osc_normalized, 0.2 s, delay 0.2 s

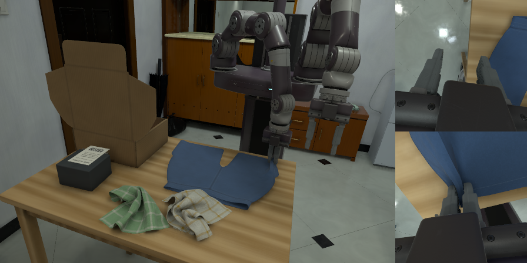R 311 139 15, -1 0 -100, -1 -100 0, 11. L 521 285 201, 26 0 -96, -2 -100 0, 52. Base. Camera 1231 273 510, -82 -41 -41, -46 89 4

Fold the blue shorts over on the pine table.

[0.002, -0.013, 0.000, -0.010, 0.003, 0.000, 0.91, 0.000, 0.000, 0.000, 0.000, 0.000, 0.000, -0.11, 0.000, 0.000, 0.000]
